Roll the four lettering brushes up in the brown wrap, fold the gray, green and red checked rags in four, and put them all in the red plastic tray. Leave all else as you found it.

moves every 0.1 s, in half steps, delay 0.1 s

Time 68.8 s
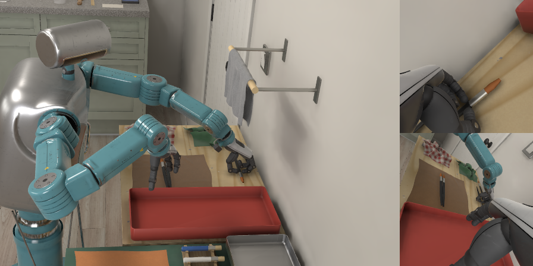C527 R487711584500600500545501589096t515488623i521606624m504606625e427689521 L553756668500600500401500486003t517466606i518441608m507456575e471699710

Lt500498500i500505500
Lt500501500i500501500
Lt501498499i501502499m500500497
Lt501497498i501502498
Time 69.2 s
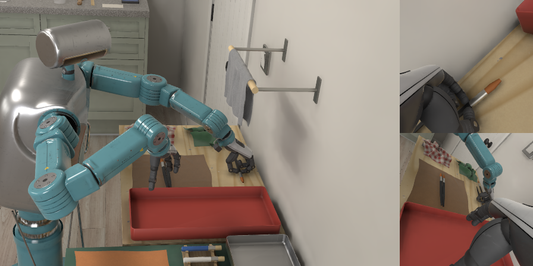C527 R487712584500600500545501589096t515488623i521606624m504606625e427689521 L553756668500600500401500486002t517467606i519443608m507456574e471699710

Lt501496498i501504498m500500497
Lm500500497
L500502500m500500497
Lt500497499m500500497
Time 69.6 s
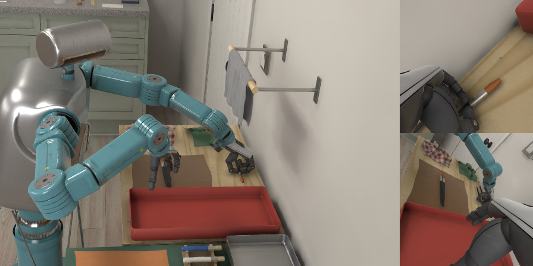C527 R487711584500600500545501589096t515488623i521606624m504606625e427689521 L553756668500600500401500486000t518465606i519444607m507456570e471699710

Lm500500497
L500504500
Lm500500497
hold
Lm500500497
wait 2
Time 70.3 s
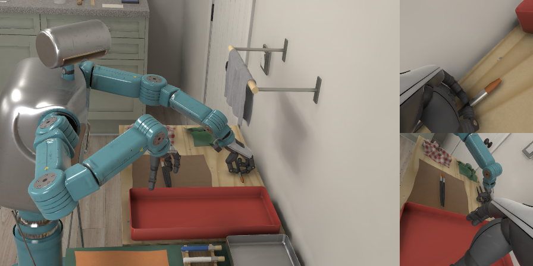C527 R487711584500600500545501589096t515488623i521606624m504606625e427689521 L553756668500600500401500486000t518465606i519444607m507456564e471699710

L497498501m500499498
L497490501
L498482499
L497476498
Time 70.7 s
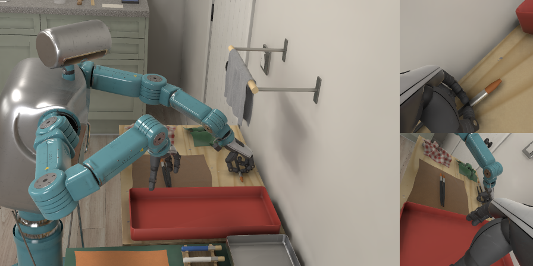C527 R487712584500600500545501589096t515488623i521606624m504606625e427689521 L552754668500600500401500486001t518465606i519444608m507455562e471698711

L494472498
L489472498
L479476495
L468478493
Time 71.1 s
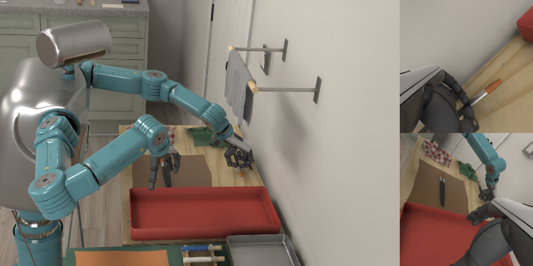C527 R487712584500600500545501589096t515488623i521606624m504606625e427689521 L550748667500600500401500486001t518465606i519444608m507455562e472695714

L459482489
L451488486
L445490485e497488529
L441492484e498486525
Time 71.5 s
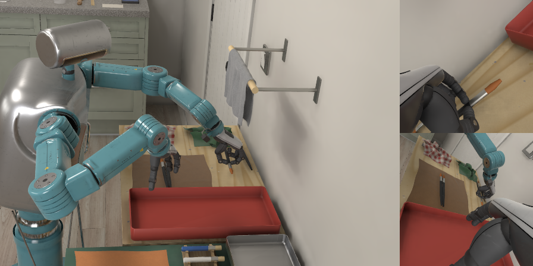C527 R487711584500600500545501589096t515488623i521606624m504606625e427689521 L539745664500600500401500486001t518465606i519444608m507455562e471693721

L439496483499498502500e498492521
L442498483e499496512
L443500481
L440500481
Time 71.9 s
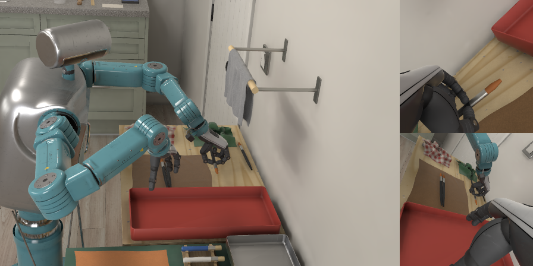C527 R487711584500600500545501589096t515488623i521606624m504606625e426688521 L527744660500600500401500485001t518465606i519444608m507455562e471692724

L440502481
L443500481
L441500480
L441500480e502494494
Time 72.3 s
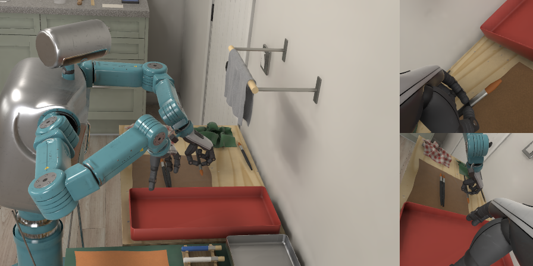C527 R487712584500600500545501589096t515488623i521606624m504606625e426688521 L514744656500600499401500485001t518465606i519444608m507455562e471693725

L440500481
L442500483
R500500500 L443500481
L445502482
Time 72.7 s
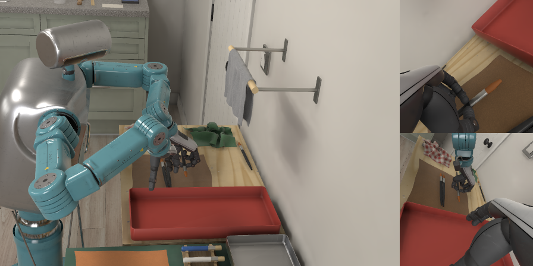C527 R487712584500600500545501589096t515488623i521606624m504606625e427689521 L501744652500600499401500485001t518465606i519444608m507455562e471693722

L450504485
L455506489
L461508490e500500486
L464510493
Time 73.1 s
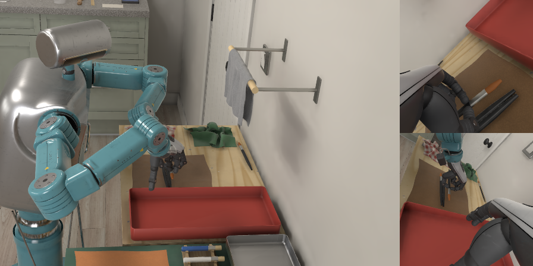C527 R487712584500600500545501589096t515488623i521606624m504606625e427689521 L491746650500600499401500485001t518465606i519444608m507455562e471694719

L470510494
L476512496
L481510497
L485506497
